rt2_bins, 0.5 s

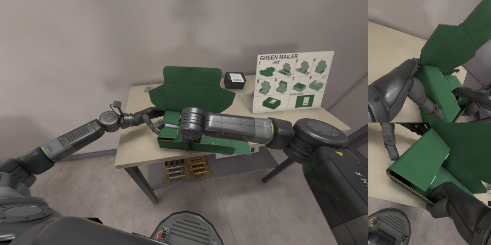R 378 78 900, -29 -3 -96, 95 12 -29, 0, tips 14 45 121, 21 60 124, 4 61 124, -13 59 122, -28 61 109. L 464 203 960, -5 -95 -30, -100 4 1, 96, tips 15 27 114, 20 -117 117, 4 -121 117, -12 -121 113, -28 -117 92. Base. Head 13 45. Camera 89 21 1385, 66 16 -73, 23 -97 -1

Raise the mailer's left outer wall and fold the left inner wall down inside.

0 128 128 128 128 128 128 255 129 128 128 128 128 128 128 128 128 128 129 128 128 128 128 128 126 127 145 128 136 0 129 128 128 129 127 127 128 128 128 128 128 128 128 128 128 128 128 128 128 128
